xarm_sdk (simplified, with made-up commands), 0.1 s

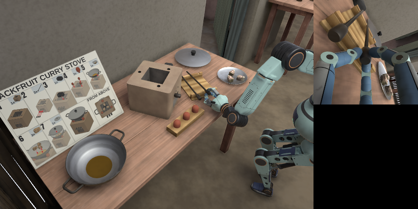R 506 250 55, 78 -61 -13, -47 -71 53, 14, tips 0 -16 146, 13 7 146, -12 8 146. Base. Camera 252 1271 899, 37 -64 -68, -87 -50 0
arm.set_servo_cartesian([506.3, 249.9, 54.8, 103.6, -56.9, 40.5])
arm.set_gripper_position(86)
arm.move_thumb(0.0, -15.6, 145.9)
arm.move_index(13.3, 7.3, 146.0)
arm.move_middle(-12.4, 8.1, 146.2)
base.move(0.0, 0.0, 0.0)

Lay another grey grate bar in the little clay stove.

arm.set_servo_cartesian([505.5, 250.5, 70.1, 94.5, -57.8, 48.4])
arm.set_gripper_position(0)
arm.move_thumb(0.0, 0.4, 137.4)
arm.move_index(-7.2, -3.2, 133.0)
arm.move_middle(7.7, -5.9, 132.2)
base.move(0.0, 0.1, 0.0)
